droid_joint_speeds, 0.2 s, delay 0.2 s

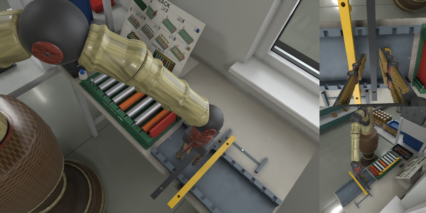R joints 56 37 29 69 0 45 -46, 407 -566 879, -1 1 -100, 17 98 1, 34. Torso joints 263. Camera 58 -618 1694, 48 27 -84, 57 -82 6

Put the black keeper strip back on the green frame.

[0.00, 0.08, 0.02, -0.03, 0.00, -0.06, 0.00, 0.75, 0.000]
